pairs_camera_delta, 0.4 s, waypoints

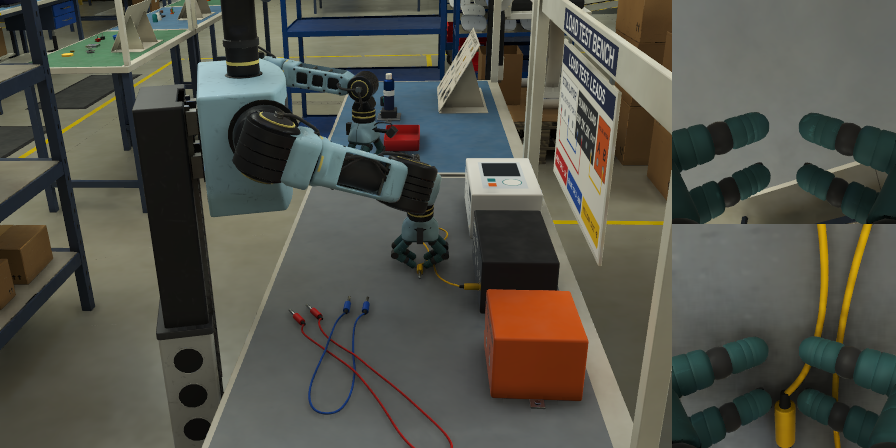R 195 99 1722, 5 87 48, 99 1 -11, 16, tips 19 -16 109, 19 16 109, -19 16 108, -19 -16 108. L 75 -138 1914, 4 92 40, -50 36 -79, 16, tips 19 16 109, 19 -16 109, -19 -16 109, -19 16 109. Base. Camera 776, -4 -92 -40

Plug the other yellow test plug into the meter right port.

R: position x=+0 y=+3 z=+1 rotation rx=+0.2 ry=-0.1 rz=+0.0 grip=-13 thumb thumb_x=+0 thumb_y=+7 thumb_z=+0 index index_x=+0 index_y=-7 index_z=+0 middle middle_x=+0 middle_y=-5 middle_z=+1 ring ring_x=+0 ring_y=+5 ring_z=+1 | L: position x=+1 y=+0 z=+1 rotation rx=-0.1 ry=-0.1 rz=-0.2 grip=-1 thumb thumb_x=+0 thumb_y=-1 thumb_z=-1 index index_x=+0 index_y=+1 index_z=+0 middle middle_x=+0 middle_y=+0 middle_z=+0 ring ring_x=+0 ring_y=+0 ring_z=+0 | base forward=+0 left=-1 turn_left=+0.0
